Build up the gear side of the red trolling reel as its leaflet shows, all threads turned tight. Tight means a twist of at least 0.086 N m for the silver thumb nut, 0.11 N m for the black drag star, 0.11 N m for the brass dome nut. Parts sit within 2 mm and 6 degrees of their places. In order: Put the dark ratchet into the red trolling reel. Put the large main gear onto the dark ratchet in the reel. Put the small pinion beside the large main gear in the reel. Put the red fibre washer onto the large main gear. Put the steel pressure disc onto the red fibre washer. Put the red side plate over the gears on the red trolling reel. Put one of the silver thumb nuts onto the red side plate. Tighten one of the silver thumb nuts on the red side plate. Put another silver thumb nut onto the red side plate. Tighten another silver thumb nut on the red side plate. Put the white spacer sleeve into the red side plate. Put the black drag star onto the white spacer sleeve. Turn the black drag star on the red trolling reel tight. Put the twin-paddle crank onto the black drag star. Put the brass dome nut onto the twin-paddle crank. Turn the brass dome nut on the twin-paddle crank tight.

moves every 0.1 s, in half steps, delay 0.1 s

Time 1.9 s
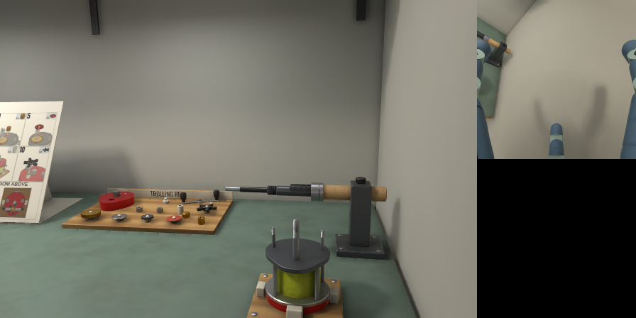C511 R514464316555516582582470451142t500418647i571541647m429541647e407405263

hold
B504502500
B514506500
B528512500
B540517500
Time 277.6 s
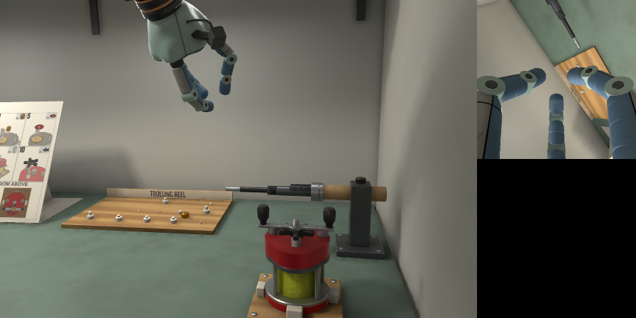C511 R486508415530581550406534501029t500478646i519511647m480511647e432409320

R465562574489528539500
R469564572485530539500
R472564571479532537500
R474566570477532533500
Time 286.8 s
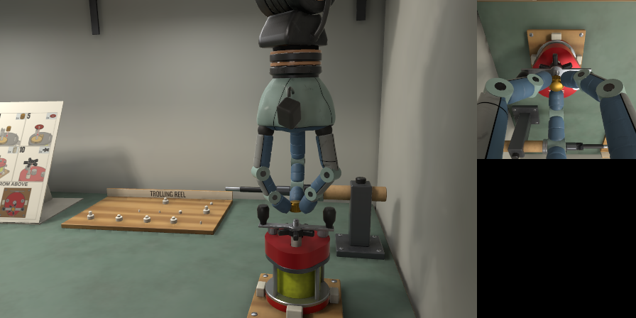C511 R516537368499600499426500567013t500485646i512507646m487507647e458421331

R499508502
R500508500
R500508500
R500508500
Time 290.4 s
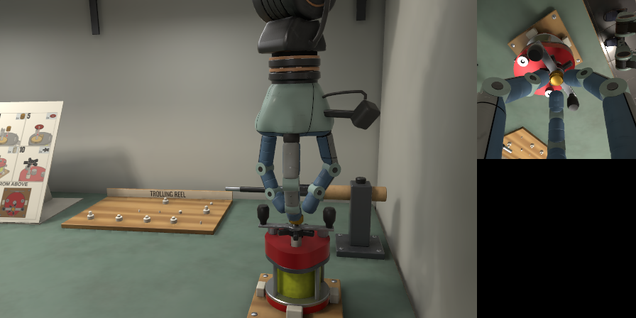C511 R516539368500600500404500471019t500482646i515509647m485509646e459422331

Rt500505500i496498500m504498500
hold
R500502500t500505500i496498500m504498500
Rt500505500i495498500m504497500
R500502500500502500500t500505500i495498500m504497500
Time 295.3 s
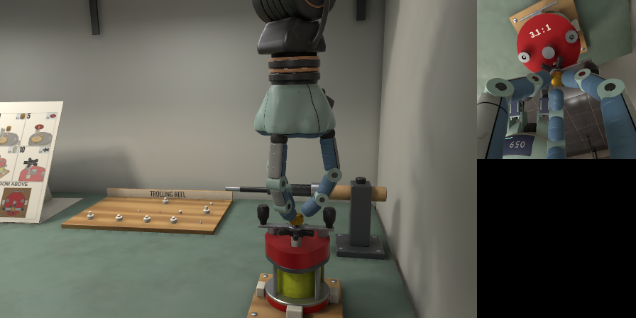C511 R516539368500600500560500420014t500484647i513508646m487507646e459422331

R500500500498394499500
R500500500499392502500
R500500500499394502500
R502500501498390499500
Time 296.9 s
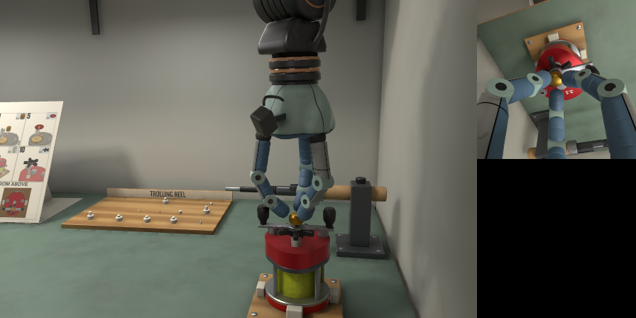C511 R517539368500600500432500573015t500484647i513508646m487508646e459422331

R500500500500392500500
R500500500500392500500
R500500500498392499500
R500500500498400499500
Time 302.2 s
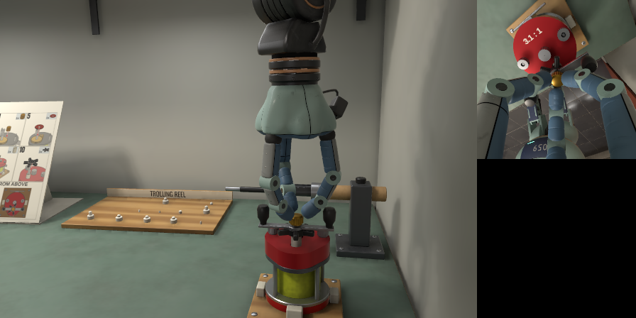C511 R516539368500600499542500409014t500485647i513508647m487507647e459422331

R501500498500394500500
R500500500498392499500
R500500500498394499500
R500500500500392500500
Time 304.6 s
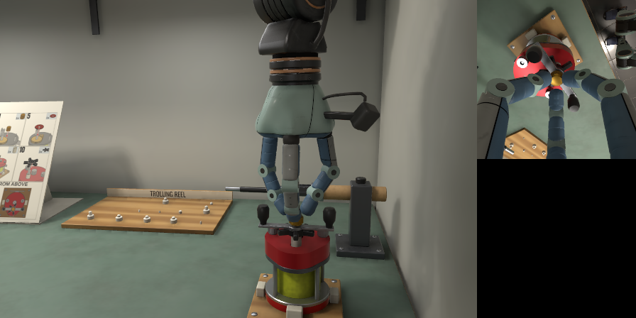C511 R517539368500600500404499472014t500485647i514508647m487507647e459422331

hold
Rt500505500i496497500m505498500
R500502500
R500502500500506500500t500505500i495497500m505497500
R500502500500516500500t500501500i495497500m505497500
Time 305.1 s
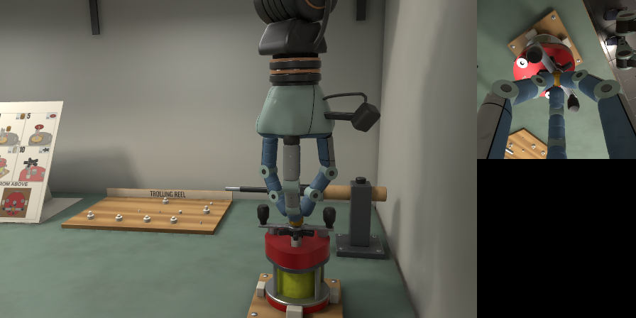C511 R517539368500600500403500474007t500489647i511506647m491506647e459422331

R500502500500542500500t500503498i496498498m503498498
R500506500500576500500t500506497i492496495m507495495
R500508500500600500500
R500508500502606501500i493497496
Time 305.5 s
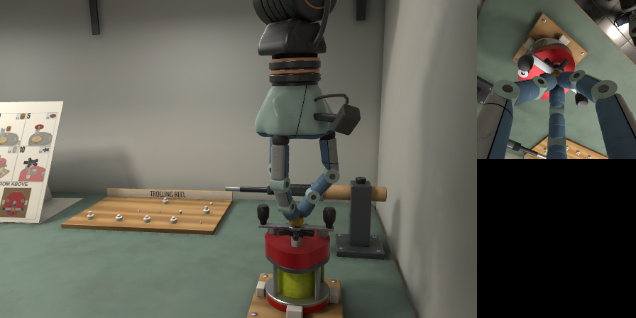C511 R517539368500600499403500525003t500492645i510504647m492506647e459422331

R500508500502606501500
R500510500500606500500
R500508500499606502500
R498508499501606503500
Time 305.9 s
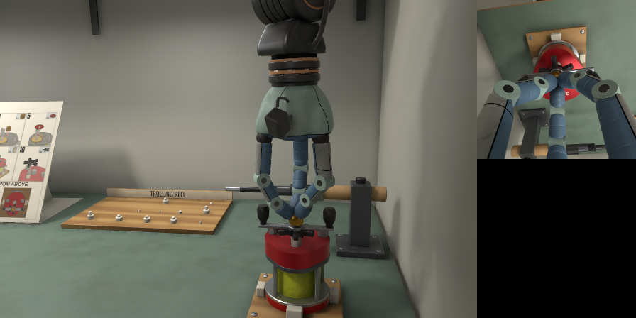C511 R517539368500600499450501587003t500492645i510504646m492506647e459422331

R498510499502606501500
R498508499502606501500
R498508499502606501500
R497508501501608503500
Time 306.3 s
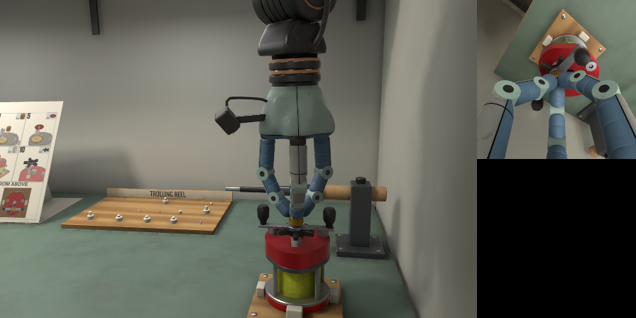C511 R517539368501600500528500596003t500492645i510505646m492506647e459422331

R497508501501608503500
R497510501502608501500
R497510501502608501500
R499508502502606501500
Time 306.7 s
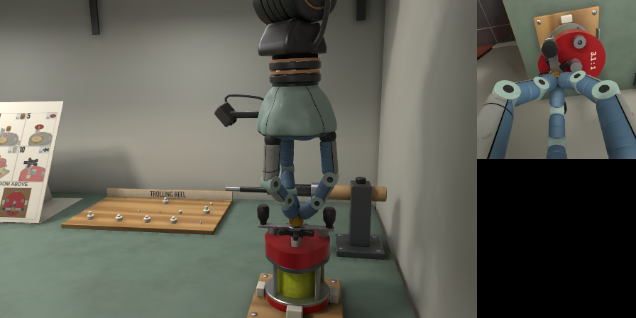C511 R517539368500600500589500546003t500492645i509505646m491506647e459422331

R499508502501606503500
R499510502502608501500
R499510502500608500500
R499508502500608500500
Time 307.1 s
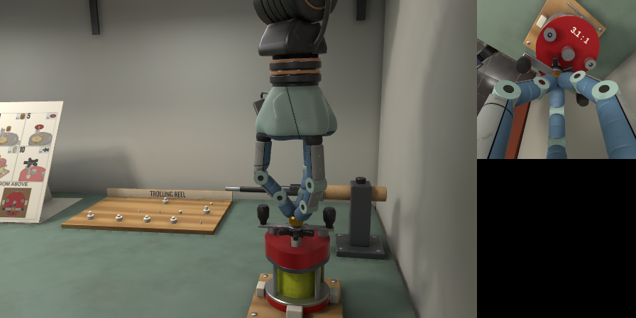C511 R517539368500600499595500469003t500493645i509505646m491506647e459422331

R499508502502608501500
R499510502502606501500t500504498i492495495m509494495
R499510502502606501500t500505497i490495494m510493494
R499510502502606501500t500506497i489494494m511492493
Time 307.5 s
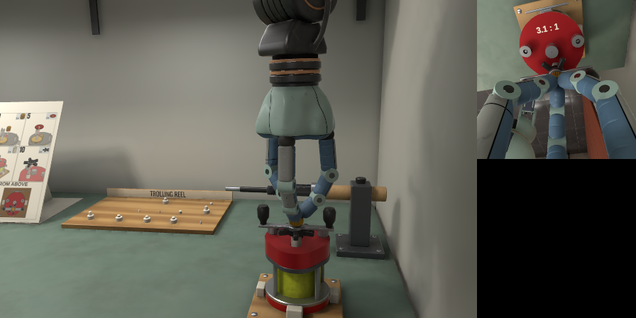C511 R517539368500600500544500410003t500493645i510505646m492506647e459422331

R499510502502608501500i488494493m512491493
R499508502500606500500t500507496i487493492m513491491
R499510502499608502500t500508496i486492492m514490491
R499510502502608501500t500509495i485492490m515490490
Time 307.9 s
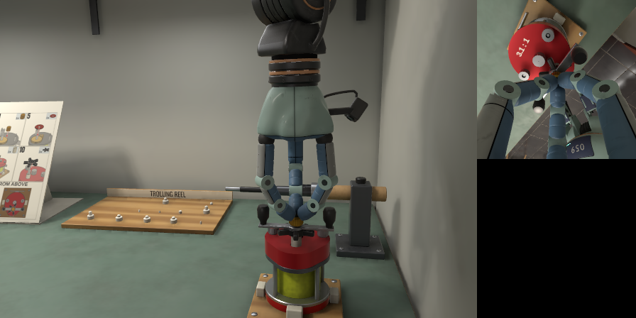C511 R517539368500600499465499406003t500493645i510505646m492507646e459422331

R500510500502582501500t500510495i483492490
R500510500500542500500m515489489
hold
hold
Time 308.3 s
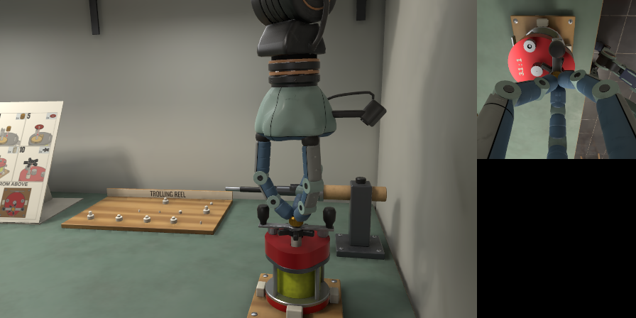C511 R517539368501600500433500426003t500493645i510504646m492507646e459422331

R500498500
R500498500499492502500t500506497i488494493m511492493
R500500500499454502500t500498500i497500498m502497498
R499502502500414500500t500491502i505503501m493502501
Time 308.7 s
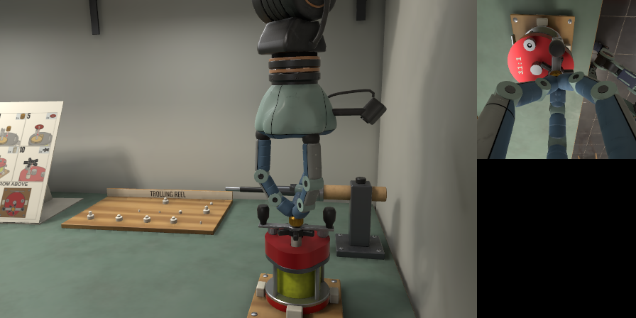C511 R517539368500600499445499417000t500493645i508504645m494505645e459422331

R499502502500396500500t500491502m493503502
R500502500500392500500m493503502
R500500500498392499500
R500500500498392499500i501501500
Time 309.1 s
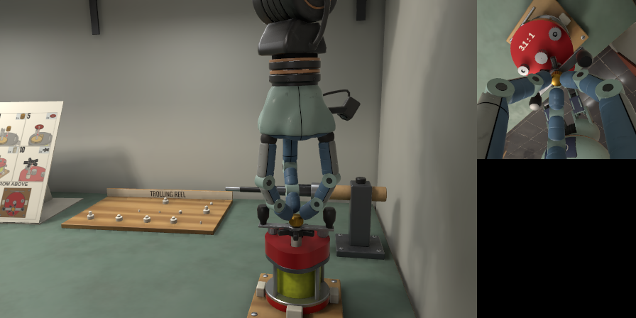C511 R516539368500600499522499402013t500485647i512507646m487507647e459422331

R500500500500392500500
R500500500500392500500
R500500500498392499500
R500500500498392499500
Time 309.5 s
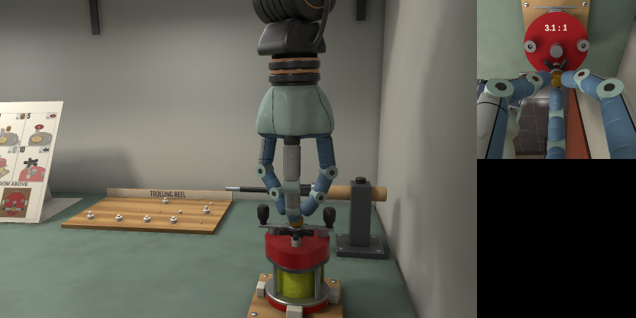C511 R516539368500600500586500449014t500485647i513507646m487508647e459422331

R500500500499392502500
R500500500499394502500
R502500501498392499500
R500500500498390499500
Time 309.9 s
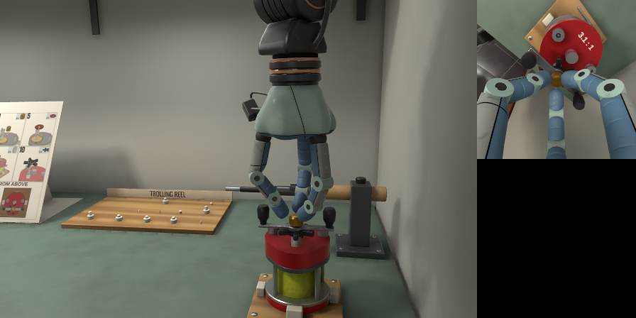C511 R517539368500600499596500528014t500485647i513507646m487508647e459422331

R500500500500394500500
R500500500500394500500
R500500500498392499500
R500500500498390499500
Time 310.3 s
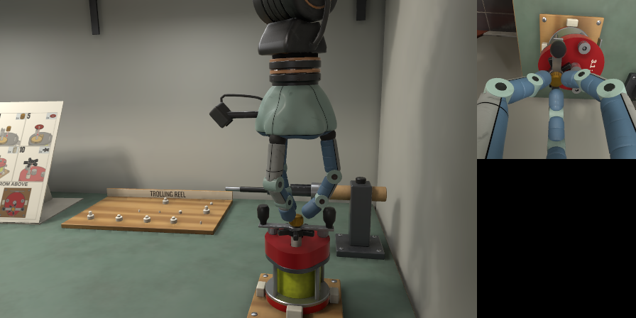C511 R516539368500600499545501589014t500485647i513507646m487508647e459422331

R500500500500392500500
R500500500500392500500
R500500500498392499500
R500500500498392499500
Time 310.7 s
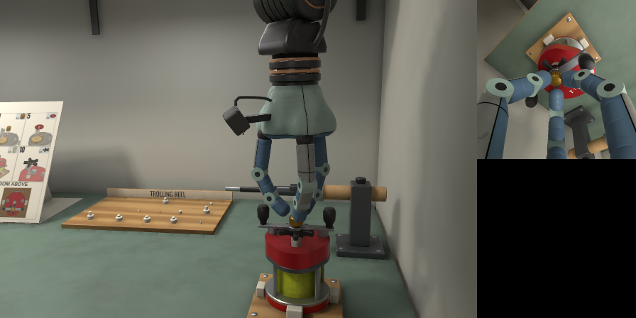C511 R516539368500600500465500594014t500485647i513507646m487508647e459422331

R500500500498394499500
R500500500498392499500
R500500500500392500500
R500500500500392500500
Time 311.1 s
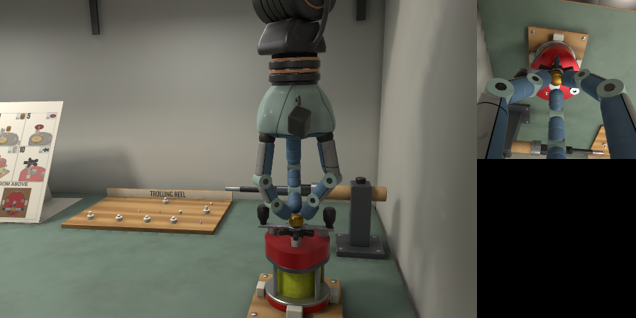C511 R516539368500600500408500539014t500485647i513507646m487508647e459422331

R500500500498392499500
R500500500498398499500
R500500500500438500500
R500500500500478500500
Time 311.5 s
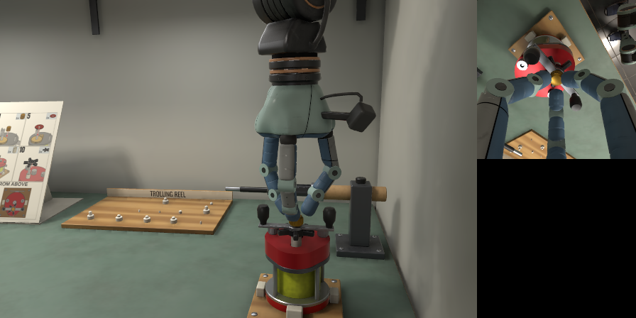C511 R516539368500600500404500473014t500485647i513507646m487507647e459422331

hold
hold
R500502500t500505500i496498500m505497500
R500504500
R500504500500506500500t500505500i496498500m505497500
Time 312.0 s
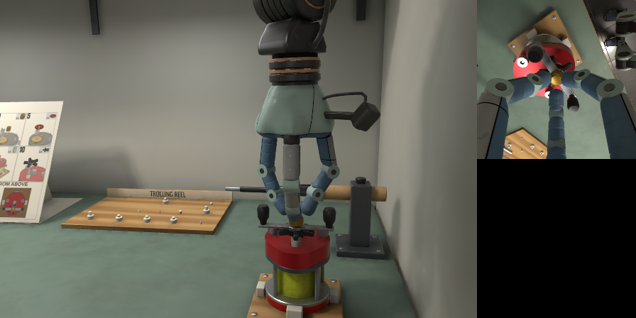C511 R516539368500600500404500472010t500487647i511507647m488506647e459422331

R500502500500516500500t500501500m505497500
R500504500500542500500t500503498i497498498m504498497
R500506500500578500500t500506497i493496496m508496495
R500508500502600501500m507496495
